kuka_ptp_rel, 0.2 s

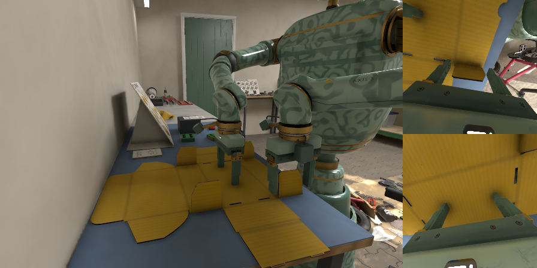R joints 88 -4 -111 63 113 -80 102, 498 41 15, 0 0 -100, -19 -98 0, 103. L joints 72 45 -87 109 102 -100 -6, 418 195 31, -6 1 -100, -98 20 6, 84. Torso joints 317. Base. Camera 793 490 278, -41 -87 -27, -90 43 -1

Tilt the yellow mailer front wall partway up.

R: GRIP(103.5)
L: PTP_REL {A1 -0.22, A2 -0.27, A3 -0.05, A4 -0.34, A5 -0.31, A6 0.21, A7 -0.12}
